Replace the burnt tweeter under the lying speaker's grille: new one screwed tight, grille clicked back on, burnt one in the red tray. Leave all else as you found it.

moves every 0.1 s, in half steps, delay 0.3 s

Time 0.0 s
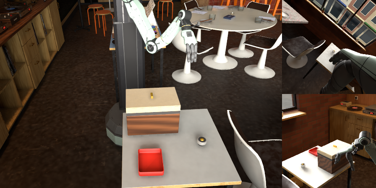C533 R578669618500600500515500401115t519487648i527625649m505626650r484626645e520675678

hold
B500500498
B500500494
B500500488
B500500481
B500500475
R498500499 B500500469
B500500464
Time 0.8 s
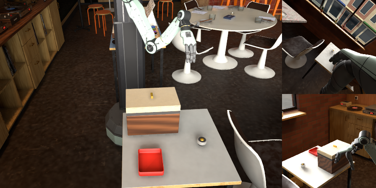C533 R576669615500600500512500401115t519487648i527625649m505626650r484626645e520675677

R498500499 B500500459
B500500454
B500500450
B500500446
R498500498 B500500442
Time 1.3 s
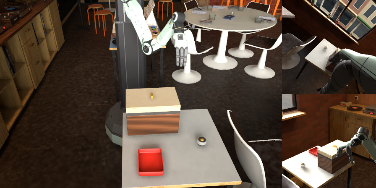C533 R560669603500600500499500400115t519487648i527625649m505626650r484626645e513675672

B500500438
B500500436
B500500434
B500500433
B500500431
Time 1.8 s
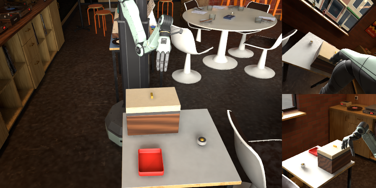C533 R531669587500600500477500403115t519487648i527625649m505626650r484626645e501675665

B500500431
B500500431
B500500432
B500500433
B500500434
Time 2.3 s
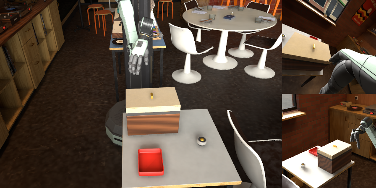C533 R493669577500600500453500412115t519487648i527625649m505626650r484626645e485675660

B500500437
B500500440
B500500443
B500500446
B500500451
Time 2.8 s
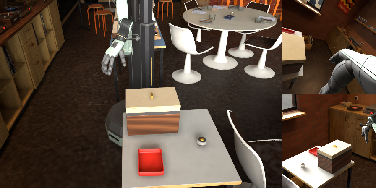C533 R456669577500600500432500426115t519487648i527625649m505626650r484626645e468675660

B500500456
B500500460
R503498500 B500500465
B500500471
B500500477
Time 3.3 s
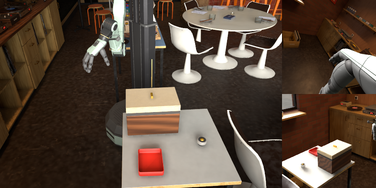C533 R428669583500600500420500441115t519487648i527625649m505626650r484626645e456675662

B500500483
R501500499 B500500489
B500500495
B501500500
B504500503
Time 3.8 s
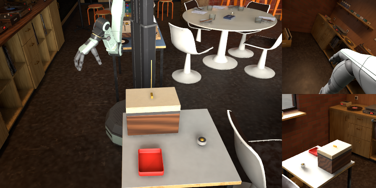C533 R416669588500600500414500448115t519487648i527625649m505626650r484626645e450675665

B508500506
B512500509
B515500511
B518500513
B522500516
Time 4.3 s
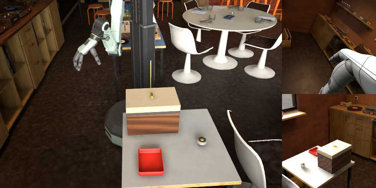C533 R415669587500600500415500448115t519487648i527625649m505626650r484626645e448675664

B525500518
B528501520
R500502500 B532501523
B535501524
B538501525
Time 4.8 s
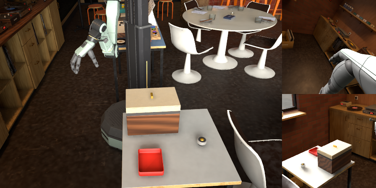C533 R413669577500600500418500443115t519487648i527625649m505626650r484626645e442675657

R499500499 B540501527
B543501530
B546501532
B549502534
B551502536
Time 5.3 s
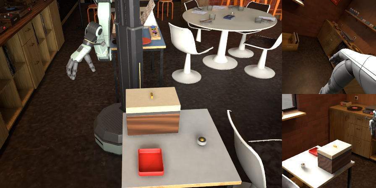C533 R411669560500600500424500435115t519487648i527625649m505626650r484626645e433675643

B553502536
B555502537
B558502539
R502500499 B560502541
B561503543
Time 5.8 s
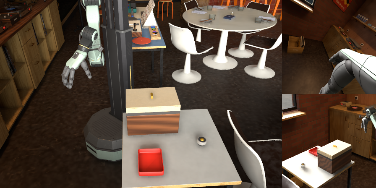C533 R411669537500600500433500425115t519487648i527625649m505626650r484626645e421675623

B562503544
B563503542
B564503543
B566503545
B567503545
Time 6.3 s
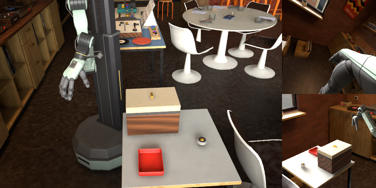C533 R415669510500600500446500416115t519487648i527625649m505626650r484626645e412675596

B567503546
B567503546
B568503546
B568503546
B568503547
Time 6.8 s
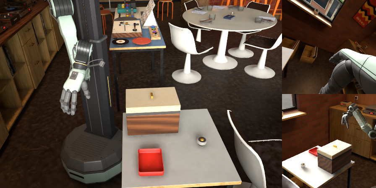C533 R425669481500600500462500407115t519487648i527625649m505626650r484626645e406675566

B567503546
B566503546
B566503545
B565503545
B564503544
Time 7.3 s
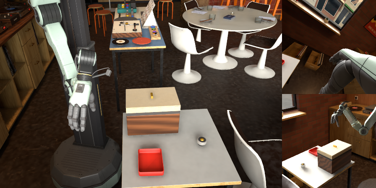C533 R439669454500600500479500402115t519487648i527625649m505626650r484626645e405675534

B563503543
B561503541
B560503541
B559503539
B556503537
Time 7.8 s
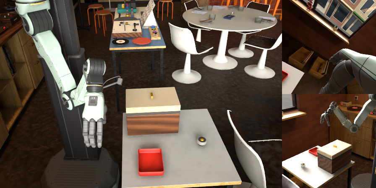C533 R457669432500600500497500400115t519487648i527625649m505626650r484626645e410675504

B553503536
B552502534
B550502531
B547502530
B544502528
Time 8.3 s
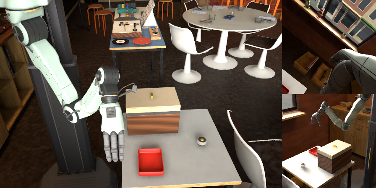C533 R477669415500600500512500401115t519487648i527625649m505626650r484626645e419675479

B542501525
R499500502 B539501523
B536501522
B532501520
B529501517
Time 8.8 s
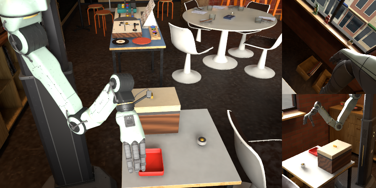C533 R494669403500600500524500403115t519487648i527625649m505626650r484626645e429675459

R497498501 B526501515
B523500512
B520500510
B517500509
B513500508
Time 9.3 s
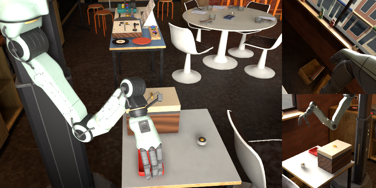C533 R506669397500600500532500405115t519487648i527625649m505626650r484626645e437675447

B509500506
B506500505
B503500504
B500500506
B499500511
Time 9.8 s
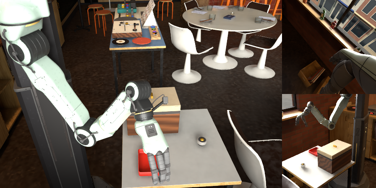C533 R510669393500600500534500406115t519487648i527625649m505626650r484626645e441675440

B500500518
B500500525
R502500501 B500500531
R502500501 B500500537
B500500542
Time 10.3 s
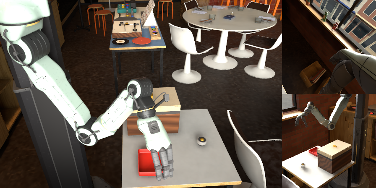C533 R513669397500600500538500407115t519487648i527625649m505626650r484626645e443675441

B500500547
B500500552
R502500501 B500500557
B500500561
B500500563
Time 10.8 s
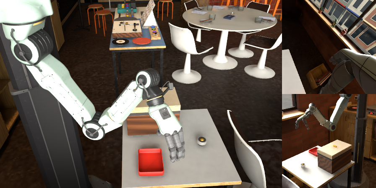C533 R525669418500600500552500415115t519487648i527625649m505626650r484626645e447675450

B499500565
B499500567
B500500568
B500500568
B500500567
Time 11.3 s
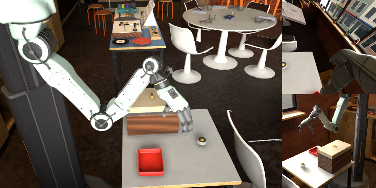C533 R535669452500600500571500429115t519487648i527625649m505626650r484626645e452675464

B500500566
B500500563
B499500560
B499500557
B500500554
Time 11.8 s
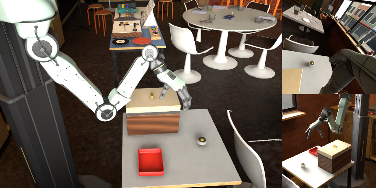C533 R536669491500600500586500450115t519487648i527625649m505626650r484626645e453675481

B500500549
B500500543
R500500498 B500500537
B500500531
R500500498 B499500525
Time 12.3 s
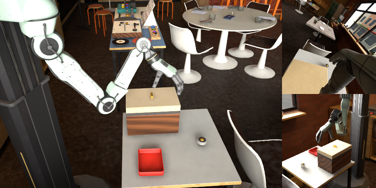C533 R530669521500600500595500468115t519487648i527625649m505626650r484626645e450675495

B499500519
B500500512
R500500498
hold
R502500498
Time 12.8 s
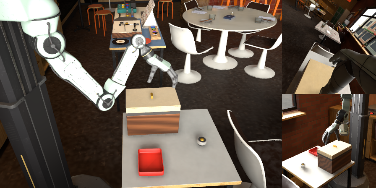C533 R525669535500600500598500478115t519487648i527625649m505626650r484626645e448675502

hold
hold
hold
R500496500
R500488500e500488500
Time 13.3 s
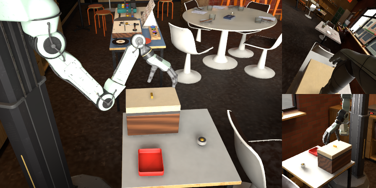C533 R525669535500600500598500478115t519487648i527625649m505626650r484626645e448675502

R500476500e498474498
R500464500e498462498
R500454500e502456502
R500444500e508452506
R500450500e504456504
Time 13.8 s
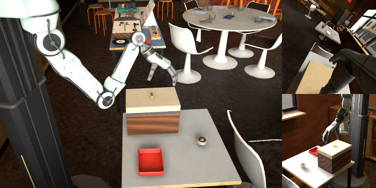C533 R525665535500600500598500478115t519487648i527625649m505626650r484626645e448672502

R500458500e500458500
R500460498e498460498
R500460498e500460500
R500462500e498462500
R500460500e500460500
